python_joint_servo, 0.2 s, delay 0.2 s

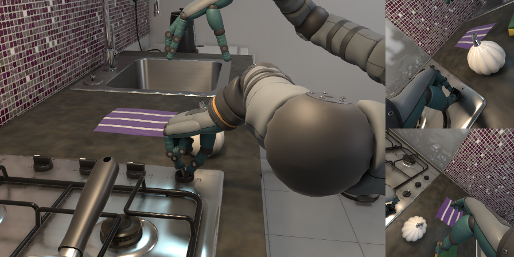R joints 107 57 -68 101 -100 97 -138, 468 -233 196, 0 0 -100, 100 0 0, 96, tips 15 -12 123, 21 106 124, 4 106 125, -13 107 122, -28 104 102. L joints 99 23 -96 111 51 -68 77, 468 -48 33, 16 -6 -99, -91 38 -17, 1, tips 17 -36 123, 16 -60 125, 7 -45 63, -10 -43 56, -22 -41 51. Torso joints 661. Camera 382 555 353, 11 -92 -38, -99 -13 1
right.servo_j([1.874, 0.987, -1.188, 1.757, -1.738, 1.695, -2.417])
right.gripper.move(0.096)
right.move_thumb(0.015, -0.012, 0.123)
right.move_index(0.021, 0.106, 0.124)
right.move_middle(0.004, 0.106, 0.125)
right.move_ring(-0.013, 0.107, 0.122)
right.move_little(-0.028, 0.104, 0.102)
left.servo_j([1.735, 0.397, -1.680, 1.941, 0.898, -1.194, 1.336])
left.gripper.move(0.001)
left.move_thumb(0.017, -0.036, 0.123)
left.move_index(0.016, -0.060, 0.125)
left.move_middle(0.007, -0.045, 0.063)
left.move_ring(-0.010, -0.043, 0.056)
left.move_little(-0.022, -0.041, 0.051)
torso.move(0.661)

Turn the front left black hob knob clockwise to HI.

left.servo_j([1.753, 0.408, -1.702, 1.944, 0.904, -1.146, 1.317])
left.gripper.move(0.000)
left.move_thumb(0.011, -0.045, 0.120)
left.move_index(0.018, -0.048, 0.121)
left.move_ring(-0.010, -0.043, 0.055)
left.move_little(-0.021, -0.041, 0.052)
